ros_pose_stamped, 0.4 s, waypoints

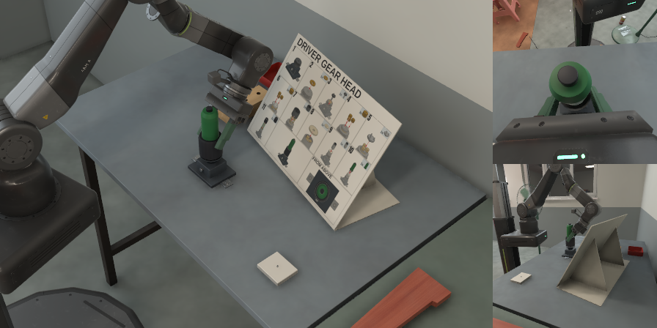R 447 -247 891, -60 14 -79, 23 97 1, 57. Base. Camera -606 -1080 2022, 61 42 -67, 57 -82 0
pose: {position: {x: 0.4470, y: -0.2469, z: 0.8913}, orientation: {x: -0.107, y: -0.939, z: -0.040, w: 0.325}}
gripper: {position: 0.0571}
base: {forward: 0.0000, left: 0.0000, turn_left: 0.000}

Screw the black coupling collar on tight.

pose: {position: {x: 0.4439, y: -0.2471, z: 0.8914}, orientation: {x: -0.381, y: -0.862, z: -0.135, w: 0.305}}
gripper: {position: 0.0478}
base: {forward: 0.0001, left: 0.0001, turn_left: 0.000}
